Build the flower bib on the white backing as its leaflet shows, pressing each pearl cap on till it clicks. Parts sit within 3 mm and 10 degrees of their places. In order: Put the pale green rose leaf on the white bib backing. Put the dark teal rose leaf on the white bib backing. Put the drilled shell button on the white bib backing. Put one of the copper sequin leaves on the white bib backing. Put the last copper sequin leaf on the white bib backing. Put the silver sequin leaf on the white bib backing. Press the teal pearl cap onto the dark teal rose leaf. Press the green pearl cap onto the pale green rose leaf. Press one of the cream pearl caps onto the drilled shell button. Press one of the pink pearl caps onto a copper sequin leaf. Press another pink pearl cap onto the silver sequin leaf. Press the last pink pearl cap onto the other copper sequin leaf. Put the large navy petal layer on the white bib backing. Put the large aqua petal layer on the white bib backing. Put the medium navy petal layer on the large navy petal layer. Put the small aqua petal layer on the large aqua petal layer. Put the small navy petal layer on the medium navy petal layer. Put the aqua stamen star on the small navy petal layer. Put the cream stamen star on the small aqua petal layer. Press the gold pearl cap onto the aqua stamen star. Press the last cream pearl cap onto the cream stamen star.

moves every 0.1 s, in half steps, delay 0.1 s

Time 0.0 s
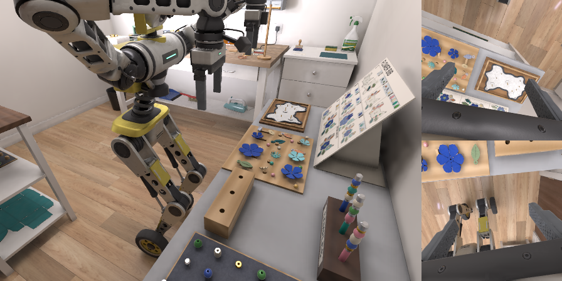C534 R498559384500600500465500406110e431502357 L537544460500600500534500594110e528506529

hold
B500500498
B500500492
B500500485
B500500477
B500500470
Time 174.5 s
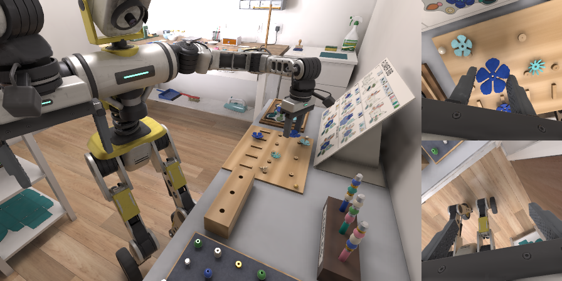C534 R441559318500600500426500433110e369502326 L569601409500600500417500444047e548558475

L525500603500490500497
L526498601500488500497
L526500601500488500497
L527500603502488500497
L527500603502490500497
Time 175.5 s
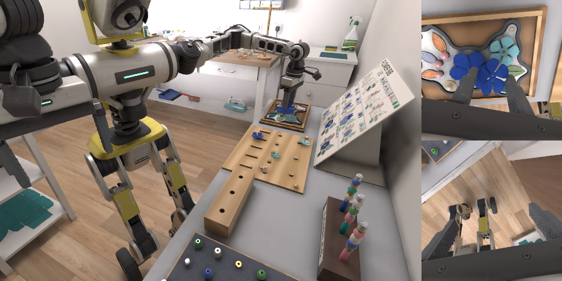C534 R441559318500600500426500433110e369502326 L582601465500600500430499429043e526540508

L509514541502498500497
L505520522500498500497
L502514509500500500497
L500504500500500498497
L500500498500500498497
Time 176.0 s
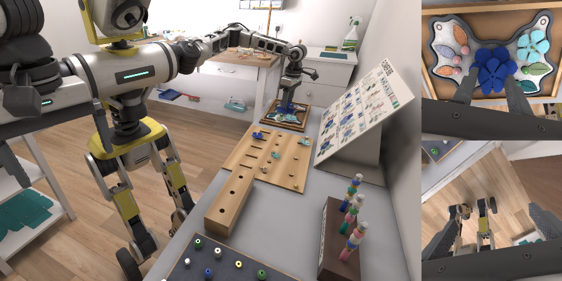C534 R441559318500600500426500433110e369502326 L585604473499600500431499428042e524538510

L500500500500500500497
L500500500500500500497
L500500500500500500497
L500504498
L500506498500500500497
L502506499
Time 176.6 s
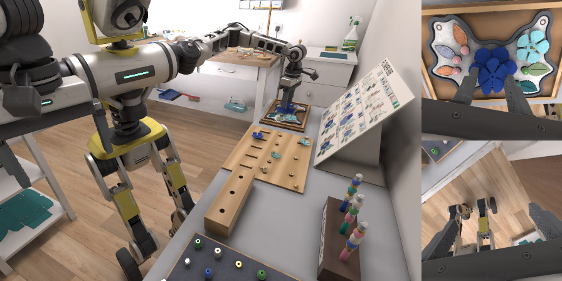C534 R441559318500600500426500433110e369502326 L585605473500600500431500428041e524538510

L500504500500500500497
L500504500
L500506500500500500497
L500506500
L500506500500500500497
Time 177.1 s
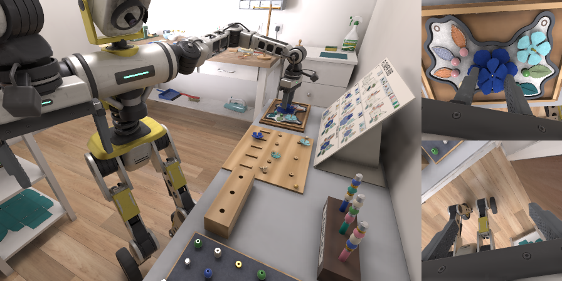C534 R441559318500600500426500433110e369502326 L585606472500600500431500428040e524538510

L500510500
L500512500500500500497
L500510500500500500497
L500508500500500500497
L500506500500500500497
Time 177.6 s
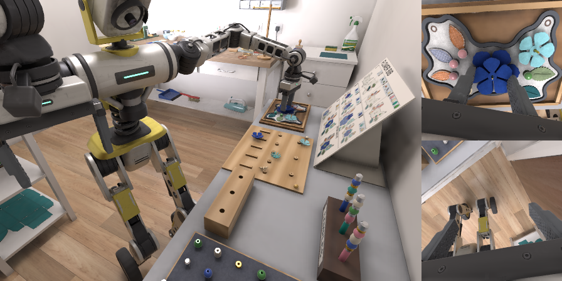C534 R441559318500600500426500433110e369502326 L585608473500600500431500428051e525538510

L500504500
L500502500500500500497
hold
L500500500500500500497
hold
